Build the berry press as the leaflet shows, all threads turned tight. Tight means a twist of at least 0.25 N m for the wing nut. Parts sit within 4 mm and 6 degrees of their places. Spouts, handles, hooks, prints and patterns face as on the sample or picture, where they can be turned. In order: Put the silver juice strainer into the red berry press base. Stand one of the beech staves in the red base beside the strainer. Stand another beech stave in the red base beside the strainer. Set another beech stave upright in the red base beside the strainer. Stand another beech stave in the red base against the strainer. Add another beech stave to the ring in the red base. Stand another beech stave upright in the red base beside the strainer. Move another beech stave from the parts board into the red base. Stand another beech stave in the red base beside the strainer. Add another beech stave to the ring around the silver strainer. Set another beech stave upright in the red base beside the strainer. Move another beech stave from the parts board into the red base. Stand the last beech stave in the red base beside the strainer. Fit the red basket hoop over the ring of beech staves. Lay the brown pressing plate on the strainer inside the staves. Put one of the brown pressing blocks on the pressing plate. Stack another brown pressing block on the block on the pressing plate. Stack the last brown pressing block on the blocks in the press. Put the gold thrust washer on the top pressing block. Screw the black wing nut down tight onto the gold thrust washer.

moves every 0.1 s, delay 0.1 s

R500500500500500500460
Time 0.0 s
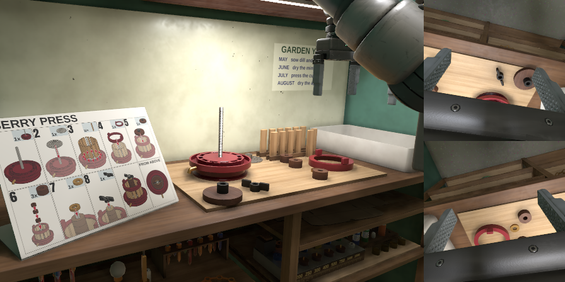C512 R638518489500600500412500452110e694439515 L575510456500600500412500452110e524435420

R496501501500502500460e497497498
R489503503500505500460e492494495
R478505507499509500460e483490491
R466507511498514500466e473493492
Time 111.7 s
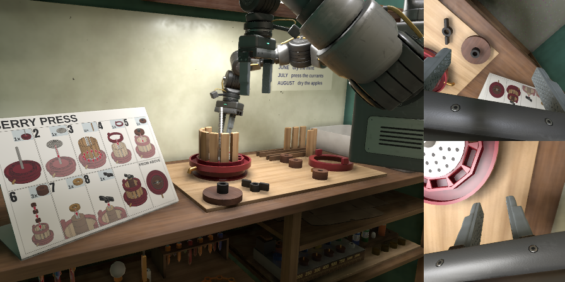C512 R511558575483597481427500568032e582477568 L525510451500600500446500416110e498435395

B500500471
R502500501 L501500501 B500500454
R503501503 L502500503 B500500443
B500500436
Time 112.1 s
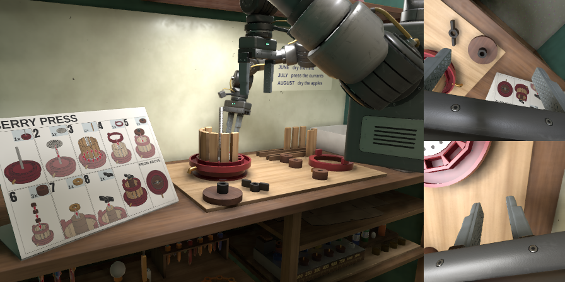C512 R523558583482597483432500574032e593477570 L527510458500600500440500420110e495435405

B500500435
R500499499 B500500441
B500500450
B500500464
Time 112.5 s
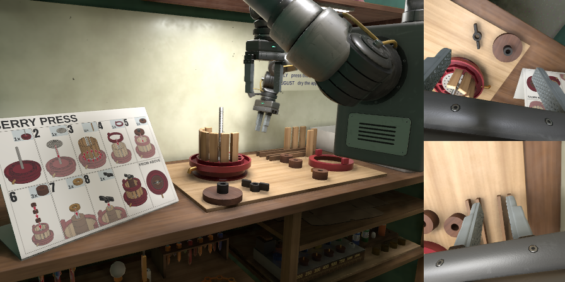C512 R554559599479597487448500585032e620477573 L534510476500600500426500433110e493435429

R499500499 B500500482
R498500499
R497500498 L498500498
hold
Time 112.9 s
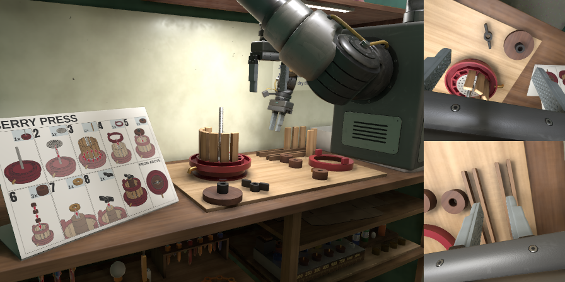C512 R566558603478597488454500589032e630477572 L538510482500600500421500439110e493435438

R500500500
hold
hold
hold
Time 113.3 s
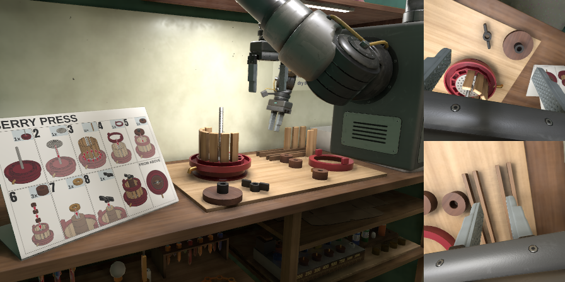C512 R565558603478597488454500589032e630477572 L538510482500600500421500438110e493435438

R500499500
R505497504
R512494510
R523489519
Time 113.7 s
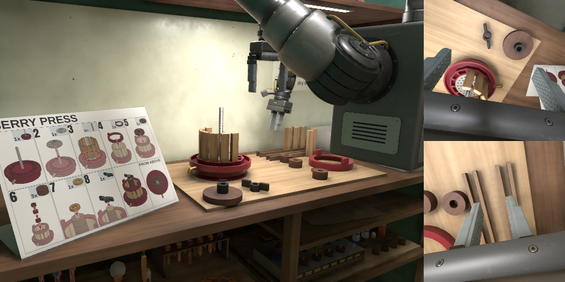C512 R566558604478597488454500589032e631476573 L537510482500600500421500438110e493435438

R531485526
R535485530501499499500
R534490529
R524498521
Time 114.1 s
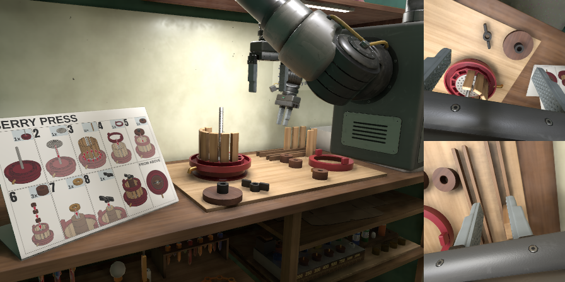C512 R578553614478597489453500588032e634474573 L537510482500600500421500438110e493435438

R514506512
R506507505
hold
hold
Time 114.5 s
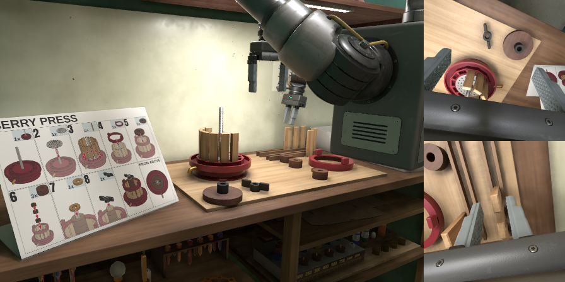C512 R585554620479597489453500588032e635475574 L537510482500600500421500438110e493435438

hold
hold
R500507500
R499514500
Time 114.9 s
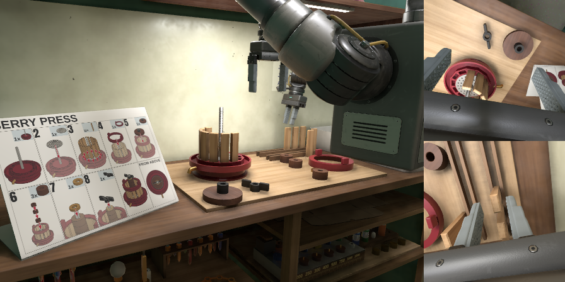C512 R585553620479597489453500588032e635475574 L537510482500600500421500438110e493435438

R499521500
R499523500
R500517500
R500510500
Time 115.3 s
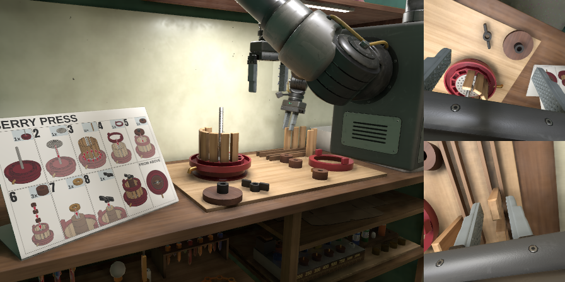C512 R585561620479597489453500588032e635480575 L537510482500600500421500438110e493435438

hold
hold
hold
R501500500500500500468
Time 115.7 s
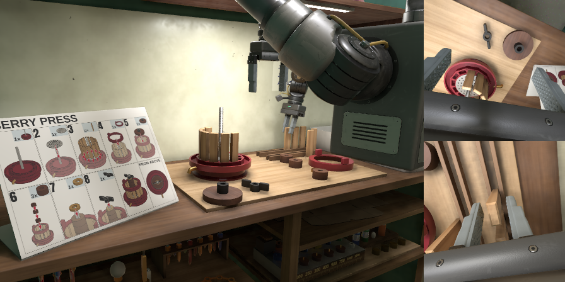C512 R584564620479597489453500588032e635481575 L537510482500600500421500438110e493435438

hold
hold
hold
hold
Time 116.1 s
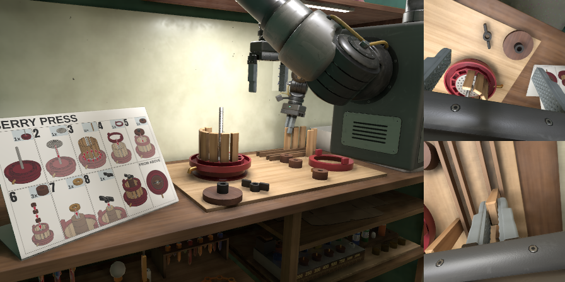C512 R585564620479597489453500588011e636481575 L537510482500600500421500438110e493435438

hold
R500496500
R500489500
R497477498500498500500
R493464494500496500500
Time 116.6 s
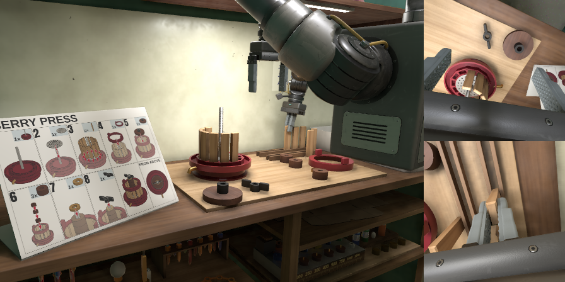C512 R584559620479597489452500588011e635478574 L537510482500600500421500438110e493435438

R485461485500493500500
R474468475500491500500
R466479469500490500500
R463488467500489500500
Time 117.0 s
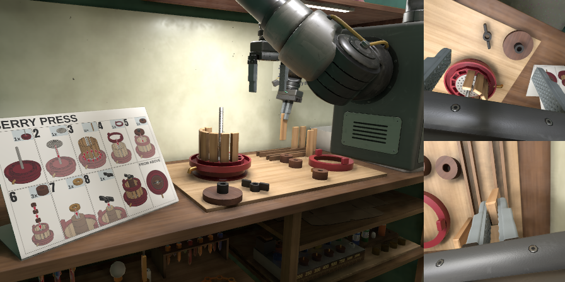C512 R576546612480597487443499582011e632470571 L538510482500600500421500438110e493435438

R462495465500490500500
R462499463500490500500
R464500462500490500500
R465501460500490500500
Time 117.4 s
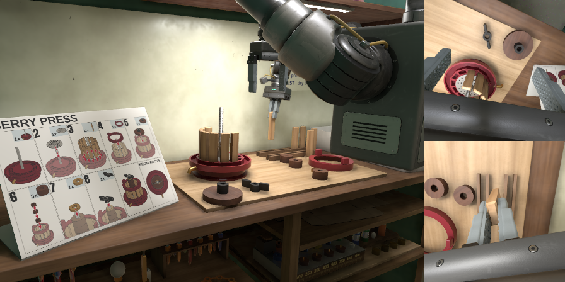C512 R560544597482597484431499573011e624466567 L537510482500600500421500438110e493435438

R467501458499491500500
R469501457499491500500
R471501456500490501500
R473501456500490501500
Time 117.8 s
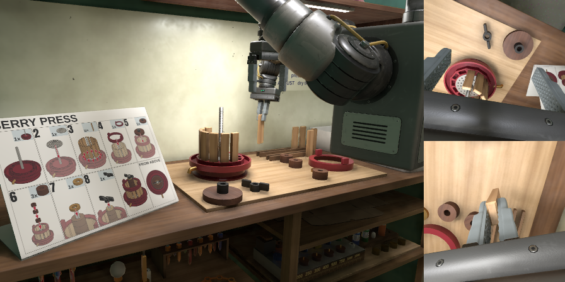C512 R547545578485597482422500562011e615465562 L537510482500600500421500438110e493435438

R474500455500490500500
R474501454500491500500e477502485
R475501453500491500500e478503485
R476501452499490500500
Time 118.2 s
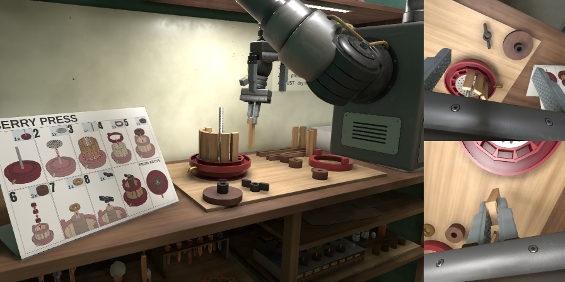C512 R535545558488597480414499550011e606465556 L537510482500600500421500438110e493435438

R478500454499491500500
R479501455500491500500
R482501462500492500500
R487500474500495500500
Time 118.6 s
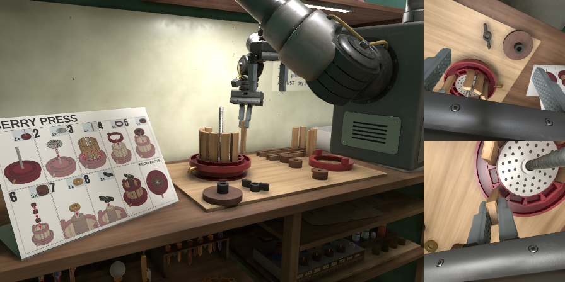C512 R526546539491597478407500537011e596465548 L537510482500600500421500438110e493435438

R493500485500497501500
hold
hold
hold
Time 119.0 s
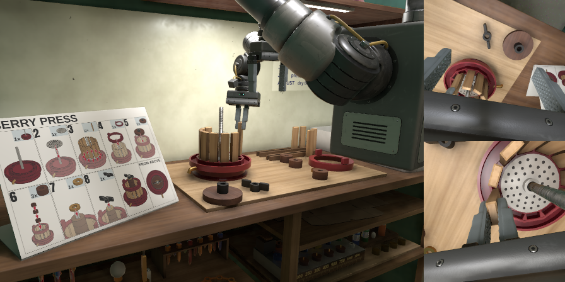C512 R524546533491597478406499534011e593465544 L537510482500600500421500438110e493435438

hold
R499504497499500499500
R498507496499499498500
R499509498
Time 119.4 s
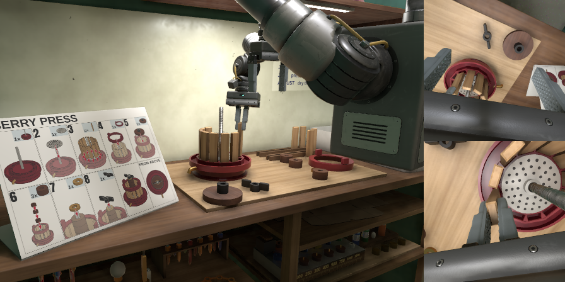C512 R523547532492597477406500534011e593465544 L537510482500600500421500438110e493435438

R500509500
R500511500
R500513500
R500512500
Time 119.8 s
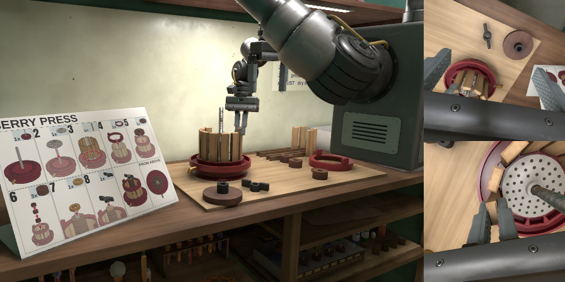C512 R523551532493597477406501533011e591468543 L537510482500600500421500438110e493435438

R500508500
hold
hold
hold
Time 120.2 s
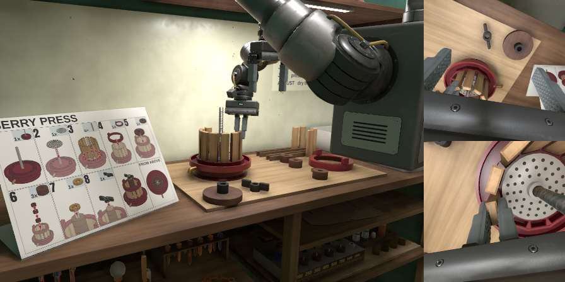C512 R523554532493597477406501533011e591470544 L537510482500600500421500438110e493435438

hold
R500502500500500500510
hold
hold
hold
